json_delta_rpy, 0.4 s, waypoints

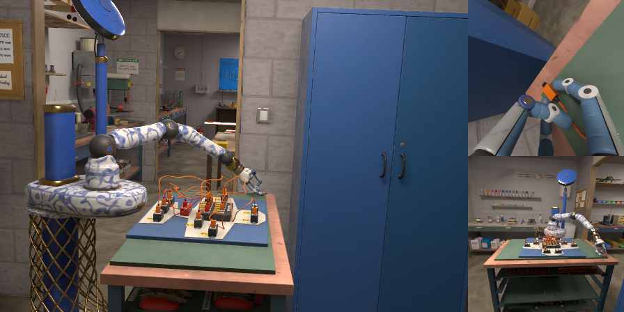R 592 580 34, 69 31 -65, -59 -27 -76, 33, tips 0 28 102, 20 10 146, -19 11 146. Base. Camera 1230 -1572 555, -34 93 -15, 93 35 4

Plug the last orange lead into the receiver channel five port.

{"arm": {"position": {"x": 0.5, "y": 0.2, "z": -2.9}, "rotation": {"roll": -0.1, "pitch": 0.1, "yaw": 0.0}, "grip": 0.15, "thumb": {"thumb_x": 0.0, "thumb_y": -0.1, "thumb_z": 0.1}, "index": {"index_x": -6.9, "index_y": -2.4, "index_z": 0.8}, "middle": {"middle_x": 8.7, "middle_y": -2.9, "middle_z": 2.0}}, "base": {"forward": 0.0, "left": -0.1, "turn_left": 0.0}}
